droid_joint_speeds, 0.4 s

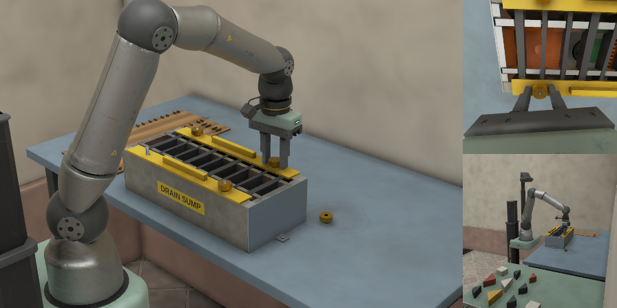R joints 47 19 44 106 -15 60 -4, 496 -84 124, 1 0 -100, -12 99 0, 37. Torso joints 397. Base. Camera -528 -1011 777, 63 65 -42, 72 -70 -2

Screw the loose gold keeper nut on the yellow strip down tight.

[0.29, 0.14, 0.41, -0.01, -0.23, 0.08, -1.95, 0.66, -0.002, 0.000, 0.000, 0.000]
